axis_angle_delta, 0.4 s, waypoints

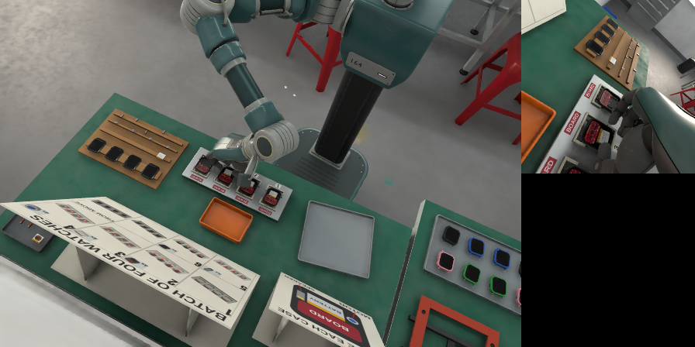R 520 -155 23, 0 1 -100, 8 -100 -1, 15, tips 17 25 106, 18 68 108, 7 43 74, -10 40 64, -21 39 59. Base. Camera 892 92 827, -45 -19 -87, -53 85 9

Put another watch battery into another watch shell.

position: -0.5 0.0 1.1; gripper: 1.6; thumb: 0.0 0.0 0.0; index: 0.0 0.0 0.0; middle: 0.0 0.0 0.1; ring: 0.0 0.0 0.1; little: 0.1 0.0 0.1
base: 0.0 0.0 0.0
